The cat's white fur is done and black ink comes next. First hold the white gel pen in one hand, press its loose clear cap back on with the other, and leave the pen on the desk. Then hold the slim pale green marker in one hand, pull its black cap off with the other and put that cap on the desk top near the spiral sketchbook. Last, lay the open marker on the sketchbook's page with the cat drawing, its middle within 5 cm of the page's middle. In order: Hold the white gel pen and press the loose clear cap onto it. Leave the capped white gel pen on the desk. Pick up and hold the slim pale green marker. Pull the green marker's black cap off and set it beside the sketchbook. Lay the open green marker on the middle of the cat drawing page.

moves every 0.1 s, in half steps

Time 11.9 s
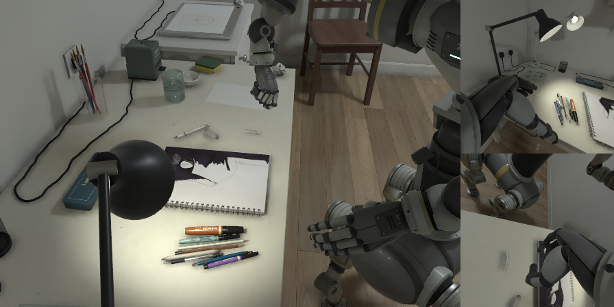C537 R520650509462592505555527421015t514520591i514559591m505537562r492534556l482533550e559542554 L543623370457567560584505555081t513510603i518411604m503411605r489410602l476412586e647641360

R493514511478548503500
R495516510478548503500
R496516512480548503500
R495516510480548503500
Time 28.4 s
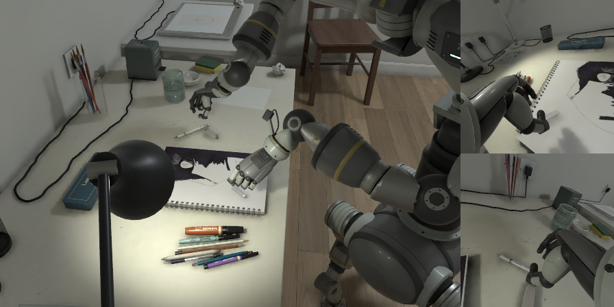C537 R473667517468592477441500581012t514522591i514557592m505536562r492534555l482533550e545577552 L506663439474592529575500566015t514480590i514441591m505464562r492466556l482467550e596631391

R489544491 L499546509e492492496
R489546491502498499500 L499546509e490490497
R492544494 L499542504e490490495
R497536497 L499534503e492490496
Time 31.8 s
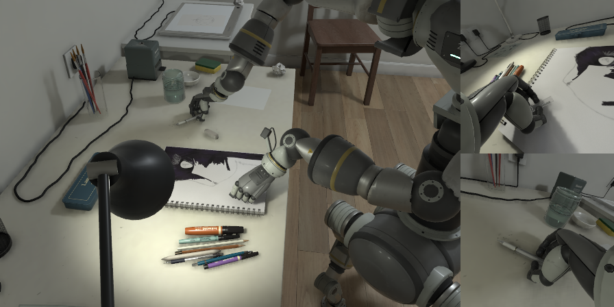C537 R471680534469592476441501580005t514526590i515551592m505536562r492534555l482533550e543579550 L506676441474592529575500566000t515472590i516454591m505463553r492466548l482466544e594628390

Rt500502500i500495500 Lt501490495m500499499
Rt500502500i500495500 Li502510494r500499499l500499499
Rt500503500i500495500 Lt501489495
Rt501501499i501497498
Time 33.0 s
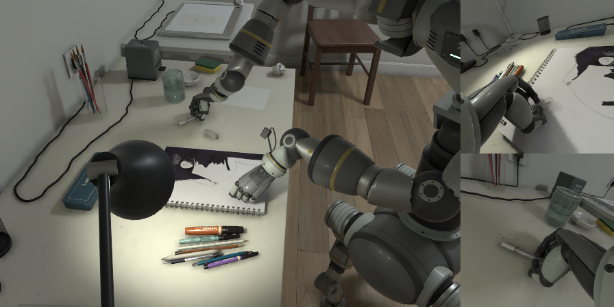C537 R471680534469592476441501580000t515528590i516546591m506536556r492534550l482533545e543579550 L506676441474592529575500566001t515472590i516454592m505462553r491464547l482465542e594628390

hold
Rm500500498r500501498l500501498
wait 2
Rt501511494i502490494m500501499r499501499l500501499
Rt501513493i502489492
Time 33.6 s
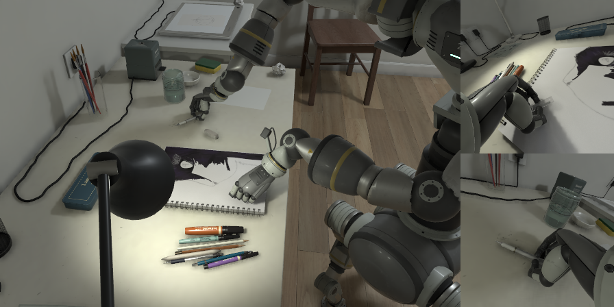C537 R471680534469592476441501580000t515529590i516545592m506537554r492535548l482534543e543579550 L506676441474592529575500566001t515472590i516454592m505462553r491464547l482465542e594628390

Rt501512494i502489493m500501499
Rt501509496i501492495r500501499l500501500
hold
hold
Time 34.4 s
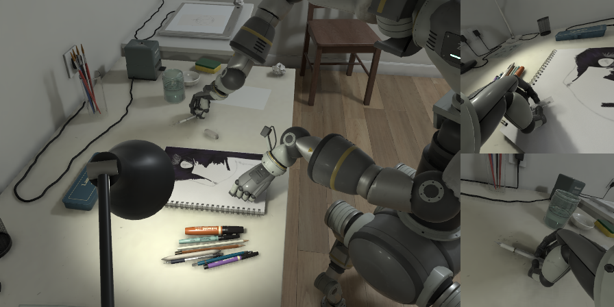C537 R471677533469592476440501580000t514529590i517545592m506538553r491536547l482535543e544578552 L506674441474592529575500566001t515472590i516454592m505462553r491464547l482465542e594628389

R523462450503484501500 L504472492499504503500
R535466429503478501500 L507470485498506507500
R541468416501474502500 L513468470496510512500
R543470411501472502500 L516468461494514515500e521494438
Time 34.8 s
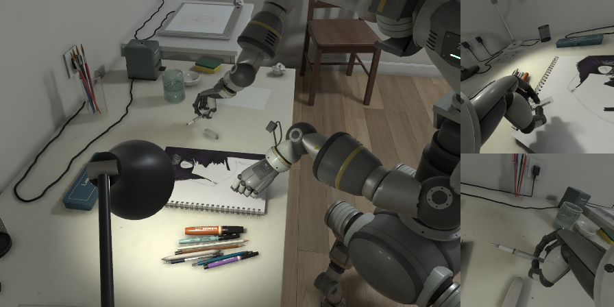C537 R478669519472592473429499570000t514528591i518545592m506538553r491536547l482535543e548575555 L507668437471591529578505563001t515472590i516454592m505462553r491464547l482465542e595628383

R544472407501472502500 L519468457493516517500e525490432
R544474407501472502500 L521468457493516517500e530490433
R544474407501470502500 L522470454491516518500e534490433
R544474407501470502500 L522470452492518520500
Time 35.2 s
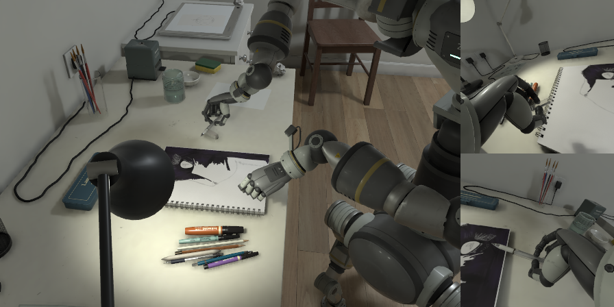C537 R488663499476592469416497554000t514528591i518545592m506538553r491536547l482535543e548575555 L511661428463588528583519552001t514472590i516454592m505462553r491464547l482465542e601625369

R544476407501472504500t503509495 L520472453492518520500
R544478407499472504500 L520472453491516518500t502489494
R541478405499470504500 L522474452489516518500
R539478404499470504500 L523476450489518518500e544480445
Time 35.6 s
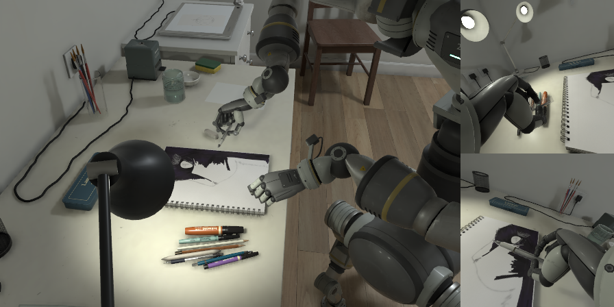C537 R497658479481592465406494534000t515528590i518545592m506538553r491536547l482535543e544577551 L515654417454584527585534540001t515472590i516454592m505462553r491464547l482465542e610623357

R536480401499470504500 L523478450488518519500e545478446
R531482400498470505500 L523478450488516521500e549480453
R534484403498472505500e457520456 L523480450488516521500
R542484407498472505500 L523482450488516519500
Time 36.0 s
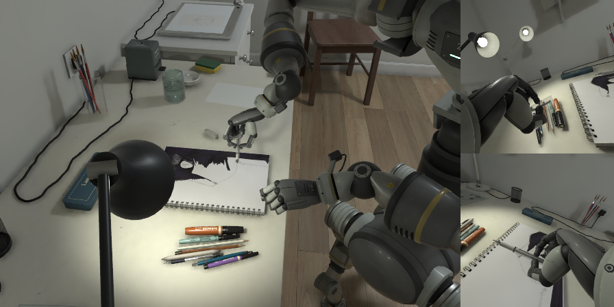C537 R505654458486591460401490514000t515528590i518545592m506538553r491536547l482535543e536582544 L520649407445579526583549526001t515472590i516454592m505462553r491464547l482465542e621619346

R549484409498472505500 L519486457487514517500
R553488414498472505500 L516488471487514517500
R545490423498474505500 L509494495490510514500
R534492433498476505500 L501500508493508509500
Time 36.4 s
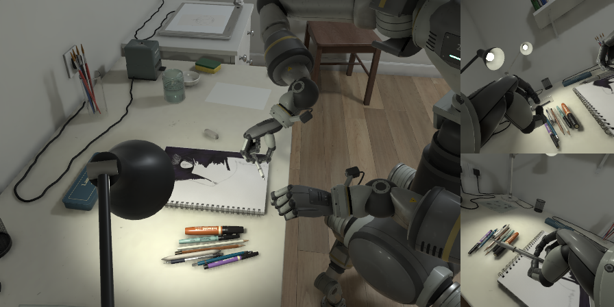C537 R515651439490589456401486494000t515528590i518545592m506538553r491536547l482535543e528587533 L523647400438574525578561513001t515472590i516454592m505462553r491464547l482465542e629618342

R520496453497482503500e482506466 L496502514496504506500
R510498473499488503500 L498502513498502505500
R502498489
R501500496
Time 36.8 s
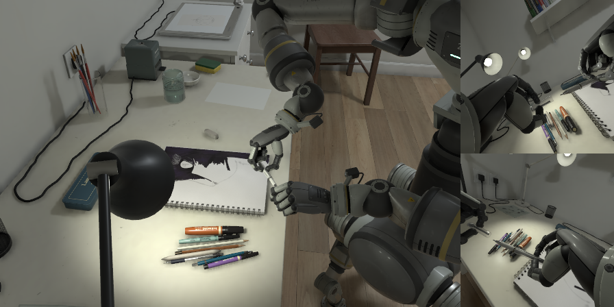C537 R518650432493589455403484484000t515528590i518545592m506538553r491536547l482535543e525588528 L523647403436573524576564509001t515472590i516454592m505462553r491464547l482465542e629620343

hold
hold
R503498501502504499500 L503498501497496499500
R504496499504508501500 L504498505495492498500
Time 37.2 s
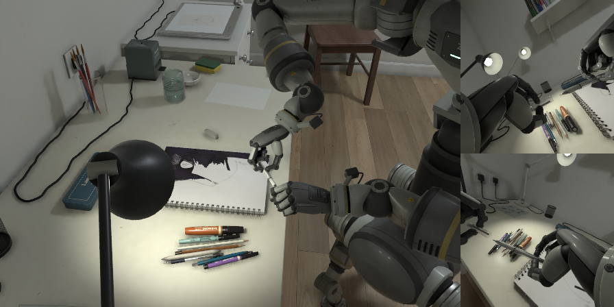C537 R518650432492589455402484485000t515528590i518545592m506538553r491536547l482535543e525588528 L523647403436573523576564510001t515472590i516454592m505462553r491464547l482465542e628620343

R505496496507510502500 L505498509493490498500
R504496494509512501500 L505498509492490501500
R504496492 L503498509
R503498490 L499500509498496501500
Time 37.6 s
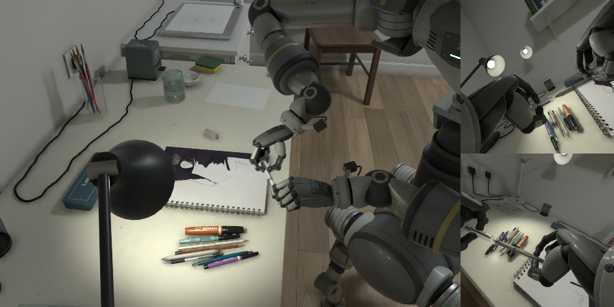C537 R519649431489591460402484491000t515528590i518545592m506538553r491536547l482535543e523590523 L524646405435574516576564511001t515472590i516454592m505462553r491464547l482465542e627621345

R502500493 L498500507
R500500494 L498500507
R501500496
Rt503509495
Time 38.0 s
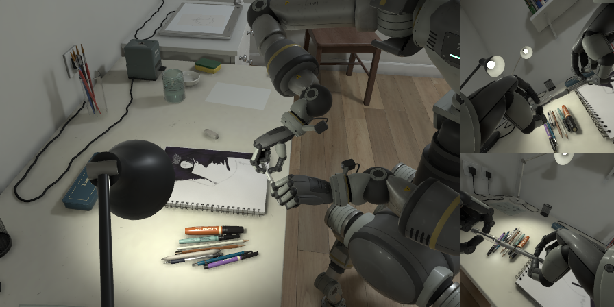C537 R519649430489591460402484491000t515528590i518545592m506538553r491536547l482535543e522590521 L524646406435574515576564512001t515472590i516454592m505462553r491464547l482465542e626622346

hold
hold
R501498497 L501502502
R502498493 L500502506e491494499
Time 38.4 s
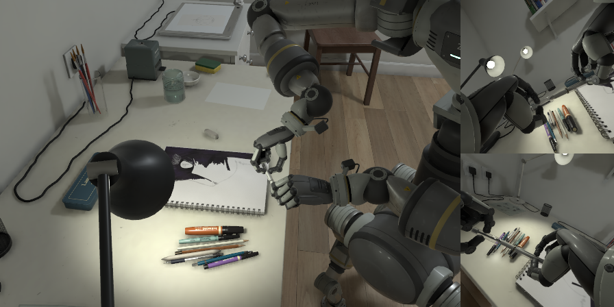C537 R520649430489591460402484491000t516528590i518545592m506538553r491536547l482535543e522590521 L524647406435574515576564512001t515472590i516454592m505462553r491464547l482465542e626622346

R502498487 L498502513e488496502
R501498485 L497500516500502500500e489502506
R502498487 L497502516
R502498487 L498502513
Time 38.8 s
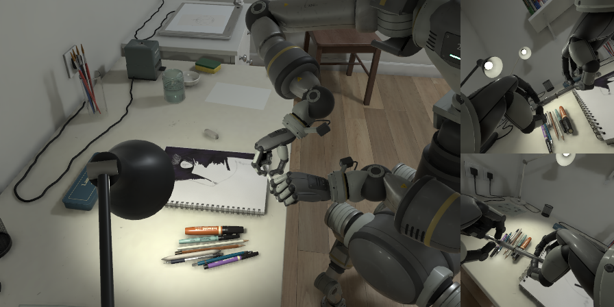C537 R520649427489591460402484491000t516528590i518545592m506538553r491536547l482535543e521591518 L523647409435574516576564512001t515472590i516454592m505462553r491464547l482465542e624622347

R502500489 L498500511
R502500489t503510495i500491494 L498500511t502488494i502512492
R504498488t504512494i501489493 L499500515t503487493i502513491
R504498486t504514493i501488492 L500502517t504485492i503515490
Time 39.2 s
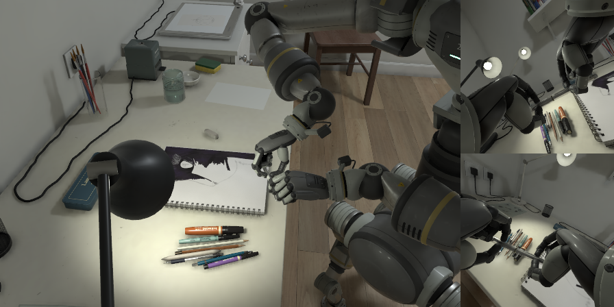C537 R520649425489591461402484492000t515528590i516545591m506538553r491536547l482535543e520592516 L523647410435574515576564512000t514471590i516454592m505462553r491464547l482465542e623623348

R504498486t504516492i503487492 L500500517t505483491i504516488
R504498486t504518490i503486490 L500500517t505482490i504517487
Rt505519489i504484489
Ri504484488
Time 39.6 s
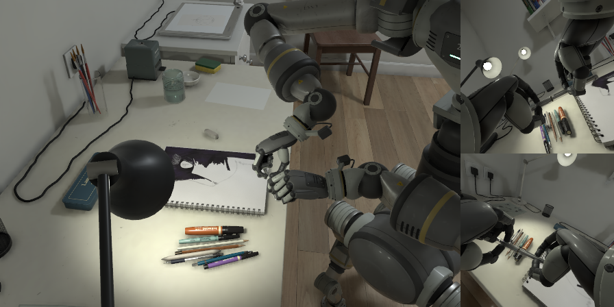C537 R520649425489591461402484492000t514529590i516546592m506538553r491536547l482535543e520592515 L522647410435574515576564512000t513471590i516454592m505462553r491464547l482465542e623623348

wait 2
R502498495 L501500510
R500498500 L504500505
R499498504 L504500501
R498500507 L503500497
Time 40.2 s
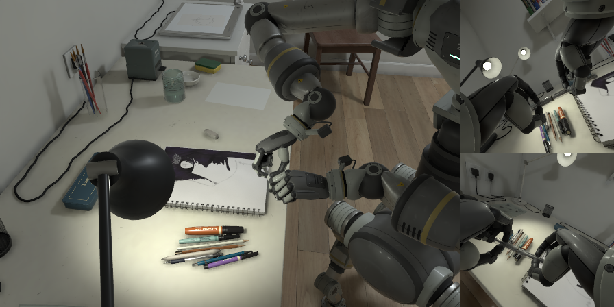C537 R520649425489591460402484491000t515529590i516545592m506538553r491536547l482535543e520592517 L523647410435574516576564512000t515471590i516454592m505462553r491464547l482465542e623623348

hold
L501500497
hold
hold
Lt501491495i502509494
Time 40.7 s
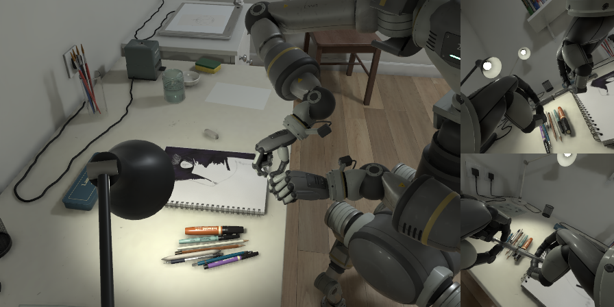C537 R520649426489591460402484491000t516529591i516545592m506538553r491536547l482535543e521592517 L523647410435574516576564512000t516471591i516455591m505462552r491464547l482465542e623623348

Lt500500499i500501500
Lt500501500i500499500
hold
Lt500501500i500500499
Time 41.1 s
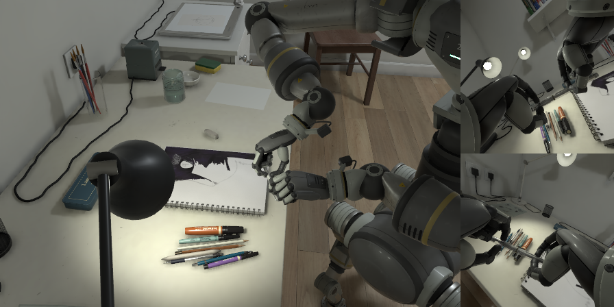C537 R520649426489591460402484491000t516529591i516545592m506538553r491536547l482535543e521592517 L523647410435574516576564512002t516472591i515452592m505462553r491464547l482465542e624623348

Li500499499
Lt500505500i499495499
Lt499508500i499490499m500501504r500500503l500501501
Lt499507501i499489499m500502506l500502504
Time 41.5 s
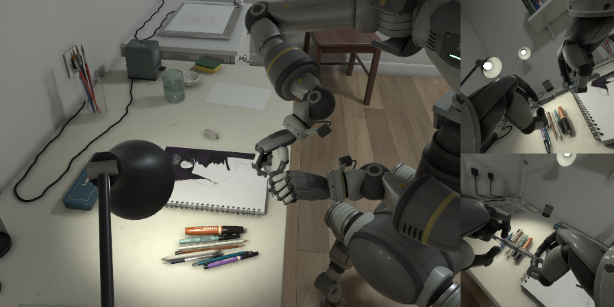C537 R520649426489591460402484491000t517529591i516545592m506538553r491536547l482535543e521592517 L523647410435574516576564512010t515477590i515447591m505463553r491464548l482465543e624623348

Rt502517490i503485490 Lt499503500i499491499m500501506r500502506l500501503
Rt501512493i502489493m500500499r500501499 Lt499500500m500500505l501501505
Rt500508496i501492496 Li500501501m500499504r500500503
Ri501492495 Li500504501r500500502l501500503
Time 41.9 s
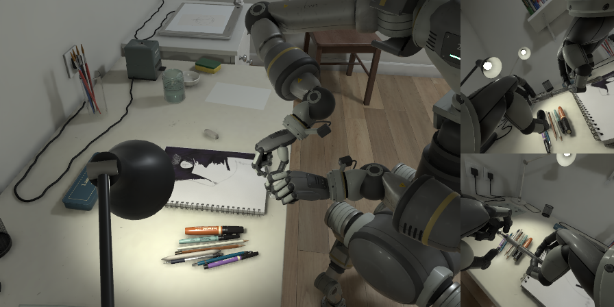C537 R520649426489591460402484491000t517529591i515545592m506538552r491537547l482535543e521592517 L523647410435574516576564512016t514480591i514438591m505464561r491466554l482467548e624623348

hold
Rm500500501 Ll500500501
Lr500501501
L500498500
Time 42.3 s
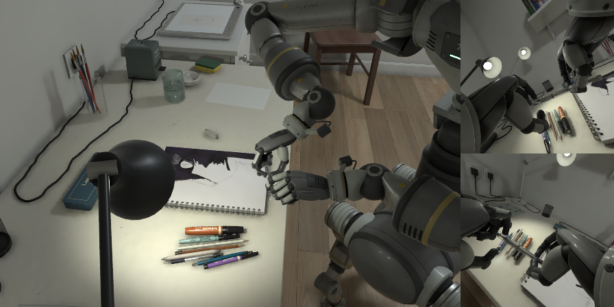C537 R520649426489591460402484491000t517529591i516545592m506538552r492537546l482535543e521592517 L523647410435574516576564512014t514479591i514442591m505463562r491466555l482467550e624623348

L502496499
L510488499
L518480498
L524472490
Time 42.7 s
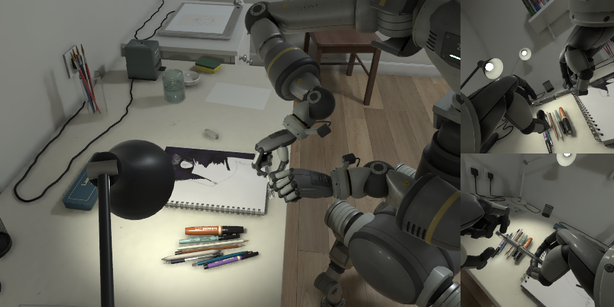C537 R520649426489591460402484491000t517529591i516545592m506538553r492537546l482535543e521592517 L525645409435574516576564512014t514479591i514442591m505463562r491466556l482467550e625622346

L530468477e522472471
L530470471
L524476473
L515486482
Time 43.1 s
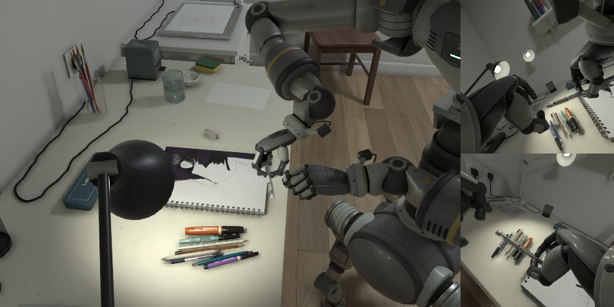C537 R520649426489591460402484491000t517529591i516545592m506538553r492537546l482535543e521591517 L531639404435574516576564512014t514479591i514442591m505463562r491466556l482467550e630617341

L506494492
Rt499508495
hold
hold
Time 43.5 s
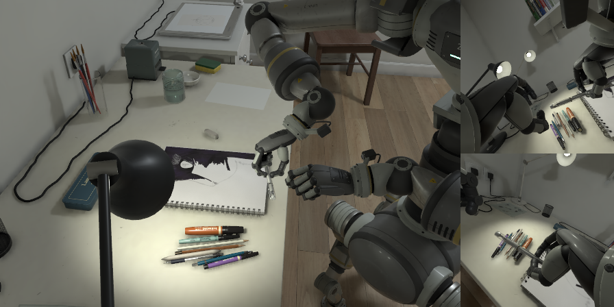C537 R520649426489591460402484491000t516529590i516545592m506538553r492537546l482535543e521592517 L532638403435574516576564512014t514479591i514442591m505463562r491466556l482467550e631617340

R491500511502504499500
R480502528501508497500
R464506550501516496500e515480543 L500500500
R454508569502520493500e521472556
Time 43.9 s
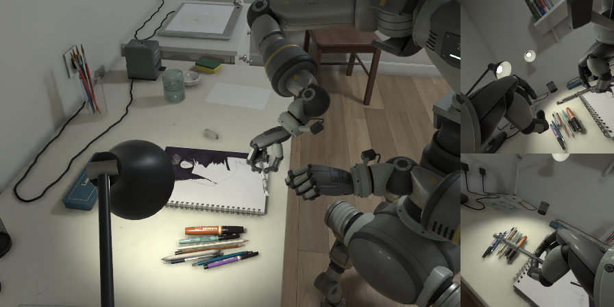C537 R516649432488592462401486498000t516529590i516545592m506538553r492537546l482535543e522590522 L532638403435574516576564512014t514479591i514442591m505463562r491466556l482467550e631616340

R449508579504524492500
R450512587504526492500
R455512592502526495500
R463514595502526495500
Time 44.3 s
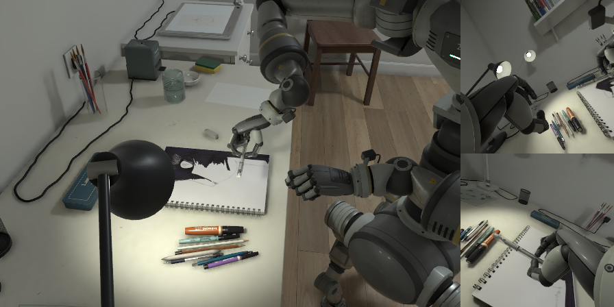C537 R506652450486593466402491515000t516529590i516545592m506538553r492537546l482535543e529585535 L532638403435574516576564512014t514479591i514442591m505463562r491466556l482467550e631617340

R465516595502526495500
R463516595502526495500
R461518594502526495500
R460518592502526495500
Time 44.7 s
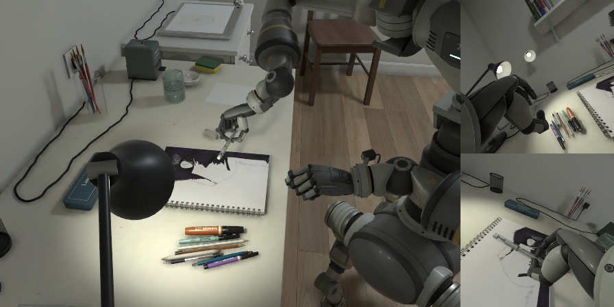C537 R498655471484594470406495534000t516529590i516545592m506538553r492537546l482535543e538580546 L532638403435574516576564512014t514479591i514442591m505463562r491466556l482467550e631617340

R457520589502526495500
R455520590502528495500
R455522590502528495500
R455524590502526495500
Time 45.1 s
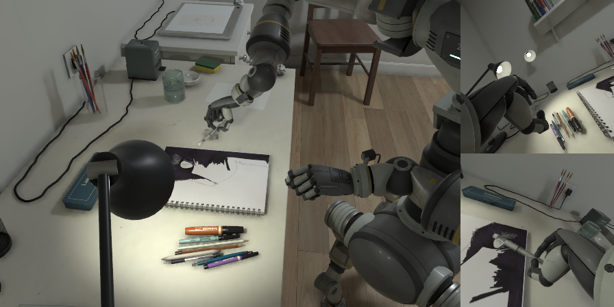C537 R488660490482595475415497552000t516529590i516545592m506538553r492537546l482535543e543577551 L532638403435574516576564512014t514479591i514442591m505463562r491466556l482467550e631617340

R455526590501526497500
R457526589501526497500
R456528587501526497500
R456528587501526497500
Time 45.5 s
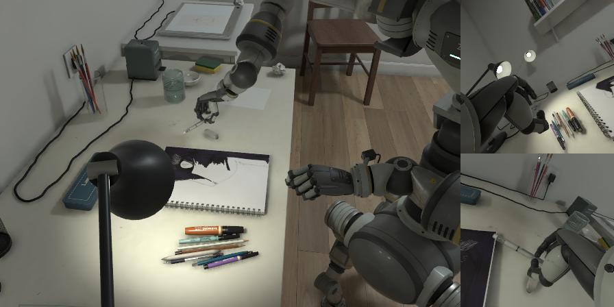C537 R478666509480596480426499567000t516529590i516545592m506538553r492537546l482535543e544576552 L532638403435574516576564512014t514479591i514442591m505463562r491466556l482467550e631617340

R458530582501524497500
R462532574502522499500
R474536553502516499500t500510495i502491494
R484538533502510499500t499509496i502492495
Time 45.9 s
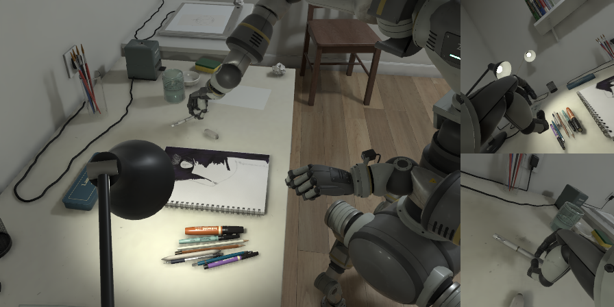C537 R471673525479596484438499578000t516529590i516545592m506538553r492537546l482535543e542579550 L532638403435574516576564512014t514479591i514442591m505463562r491466556l482467550e631617340

R493534515
R498528505
R500518500
R502512499t502509495
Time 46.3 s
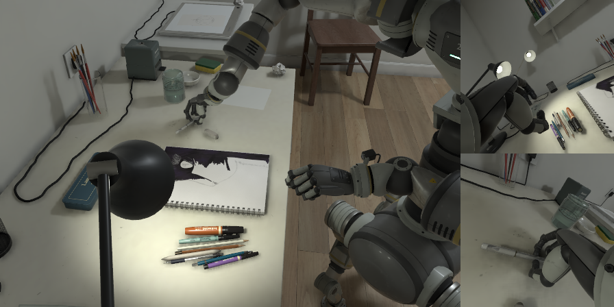C537 R470679527479596485439499579000t513529591i519545592m506538553r492537546l482535543e540582548 L532638403435574516576564512014t514479591i514442591m505463562r491466556l482467550e631617340

hold
hold
hold
Rt501505498i498495497
Rt500500501i500499500
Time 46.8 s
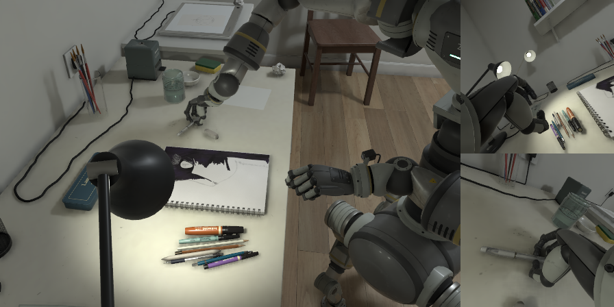C537 R470680527478596485439499579000t513529591i519545592m506538553r492537546l482535543e540582547 L532638403435574516576564512014t514479591i514442591m505463562r491466556l482467550e631617340

Rt500499500i501500500
Ri501501500
Rt500499499
Rt500499500i500502500r500500501
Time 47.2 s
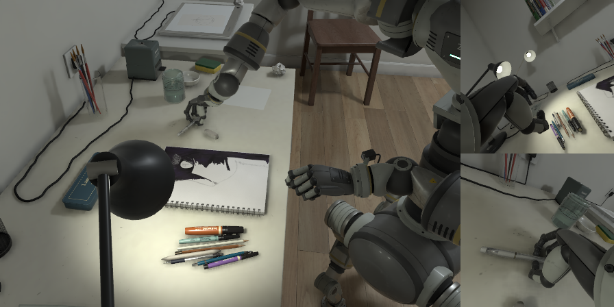C537 R470680527478596485439499579002t513527591i519546592m506538553r492537546l482535543e540582547 L532638403435574516576564512014t514479591i514442591m505463562r491466556l482467550e631617340

Rt501495500i500508500m500499503r500500502l500499501
Rt501493501i497511500m500500505r500498504l501498503
Rt502493501i497507500m500500505r500498506l500499503
Rt501496500i496502500m500500505r500499503l501498503
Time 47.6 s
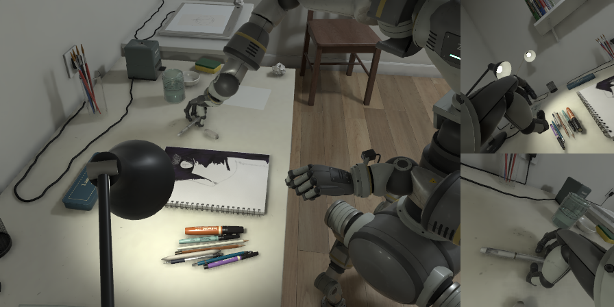C537 R470680527478596485439499579013t514521591i517556592m506537557r492535551l482534545e540582547 L532638403435574516576564512014t514479591i514442591m505463562r491466556l482467550e631617340

R500498500m500500504r500500502l500499504
R500494500m500499503r500500502
R498484501t500502500m500500502
R500472500t500504500r500500502l500500501
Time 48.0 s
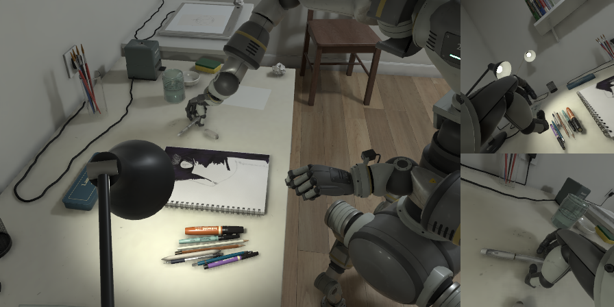C537 R470678527478596485439499579013t515520591i515555591m506537562r492535554l482533549e540581548 L532638403435574516576564512014t514479591i514442591m505463562r491466556l482467550e631617340

R500460500t500504500
R500452500r500499501
R499454498
R500464500
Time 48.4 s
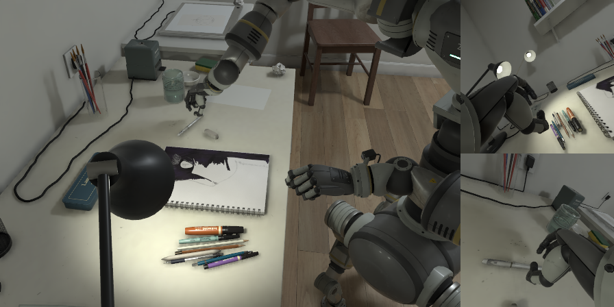C537 R470669527478596485439499579010t515524591i515555592m506537562r492534555l482533550e544577551 L532638403435574516576564512014t514479591i514442591m505463562r491466556l482467550e631617340

R500478500
R500492500
hold
hold
Rt500500501i499501502m500500501
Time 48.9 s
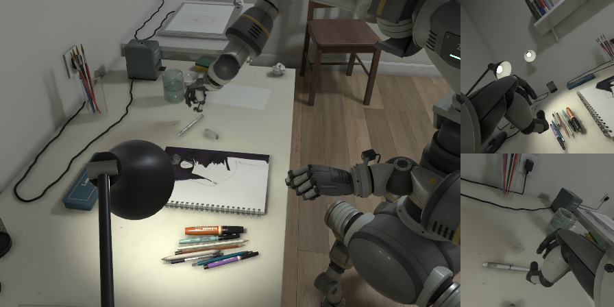C537 R470666527478596485439499579010t515524591i515555592m506537562r492534555l482533550e545576552 L532638403435574516576564512014t514479591i514442591m505463562r491466556l482467550e631617340

Rt500495506i499508509m499500510
Rt500482513i501521513m498512529
Rt500474512i502528510m499531539
Rt499473506i505521504m501548531
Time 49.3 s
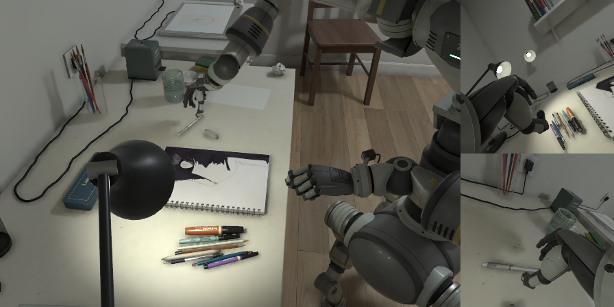C537 R470666527478596485439499579054t515503604i515582606m504556599r492534555l482533550e545576552 L532638403435574516576564512014t514479591i514442591m505463562r491466556l482467550e631617340

Rt498482500i505510500m501535514
Ri504504499m501523501
Rm500510499
hold
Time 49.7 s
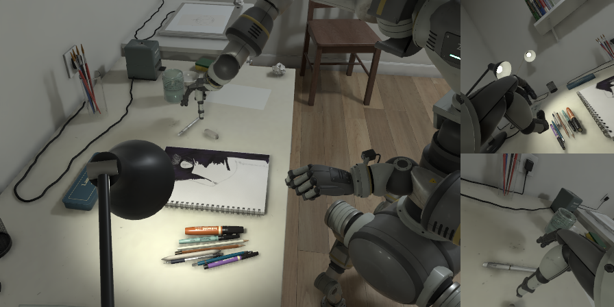C537 R470666527478596485439499579081t513490603i520588605m505589606r492534555l482533550e545576552 L532638403435574516576564512014t514479591i514442591m505463562r491466556l482467550e631617340

hold
Ri500501500
hold
R500498500
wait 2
Re496496499
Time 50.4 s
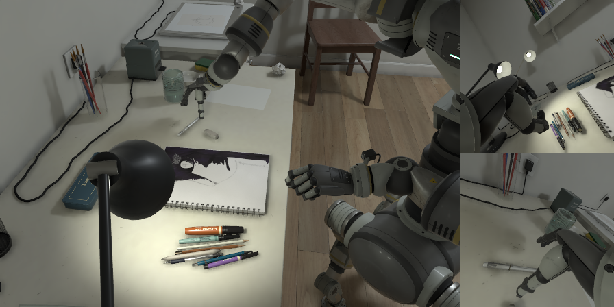C537 R470666527478596485439499579081t513489603i520588605m505589606r492534555l482533550e545576552 L532638403435574516576564512014t514479591i514442591m505463562r491466556l482467550e631617340

hold
Re494492496 Le500498500
R499502498
hold
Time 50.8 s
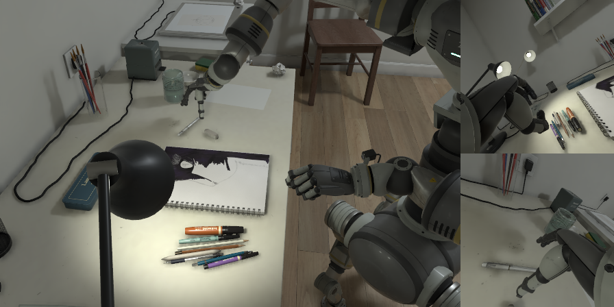C537 R470666527479596485439499579081t513489603i520588605m505589606r492534555l482533550e544575552 L532638403435574516576564512014t514479591i514442591m505463562r491466556l482467550e631616340

hold
R498496501e495492498 Le499500498
Re494490496
hold
